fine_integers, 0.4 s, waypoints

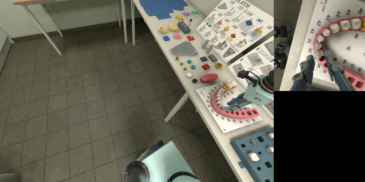R 457 144 99, 0 0 -100, 94 35 0, 27. Base. Camera -47 193 615, 24 43 -87, 87 -49 0
45662,14447,9946,17837,25841,-71,2655,0,0,0

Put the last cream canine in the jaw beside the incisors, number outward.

46335,9284,12278,19400,24666,-38,3154,-1,-17,-2
